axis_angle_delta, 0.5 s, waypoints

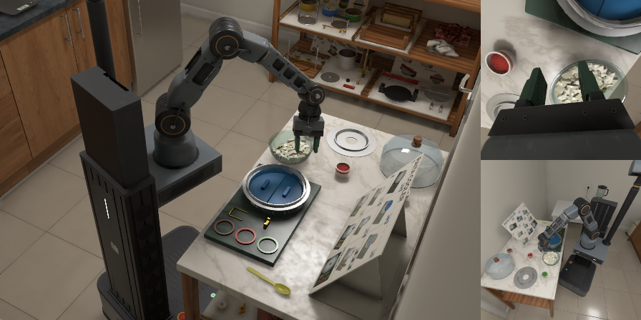R 371 -308 96, -21 -21 -95, -74 67 2, 50. Base. Camera -742 -1157 1222, 52 55 -65, 74 -68 2

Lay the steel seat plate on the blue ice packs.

position: 11.9 0.1 -0.6; rotation: 0.41 -0.23 0.88 20.3; gripper: 5.9
base: 0.1 0.0 0.0
